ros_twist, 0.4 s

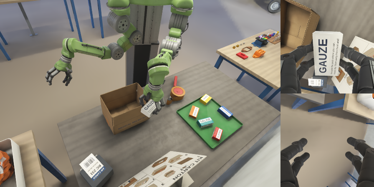R 307 -599 200, 33 -47 -82, 47 -67 58, 86, tips 19 -51 147, 18 51 147, -18 51 146, -18 -51 147. L 609 -67 274, 0 0 -100, 72 70 0, 49, tips 18 32 146, 18 -33 146, -18 -33 146, -18 32 146. Base. Camera 1086 -235 910, -66 15 -73, 14 99 7

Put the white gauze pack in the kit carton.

right_twist: {linear: {x: 0.000, y: 0.000, z: 0.000}, angular: {x: 0.00, y: 0.00, z: 0.00}}
right_gripper: {position: 0.085}
right_thumb: {thumb_x: 0.000, thumb_y: 0.000, thumb_z: 0.000}
right_index: {index_x: 0.000, index_y: 0.000, index_z: 0.000}
right_middle: {middle_x: 0.000, middle_y: 0.000, middle_z: 0.000}
right_ring: {ring_x: 0.000, ring_y: 0.000, ring_z: 0.000}
left_twist: {linear: {x: -0.115, y: -0.235, z: -0.003}, angular: {x: 0.01, y: -0.01, z: -0.48}}
left_gripper: {position: 0.034}
left_thumb: {thumb_x: 0.000, thumb_y: 0.000, thumb_z: 0.000}
left_index: {index_x: 0.000, index_y: 0.000, index_z: 0.000}
left_middle: {middle_x: 0.000, middle_y: 0.000, middle_z: 0.000}
left_ring: {ring_x: 0.000, ring_y: 0.000, ring_z: 0.000}
cmd_vel: {linear: {x: 0.000, y: 0.000}, angular: {z: 0.000}}
